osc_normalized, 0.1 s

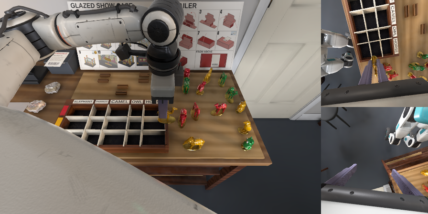R 332 -378 245, 0 0 -100, 0 100 0, 128. L 378 151 144, 1 -1 -100, 90 43 1, 16. Base. Head 27 53. Camera 136 34 517, 54 28 -80, 46 -89 0

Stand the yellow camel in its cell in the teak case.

[0.000, 0.000, 0.000, 0.000, 0.000, 0.000, -1.00, -0.065, 0.153, -0.002, 0.000, 0.000, 0.000, 0.99, 0.000, 0.000, 0.000, 0.000, 0.000]
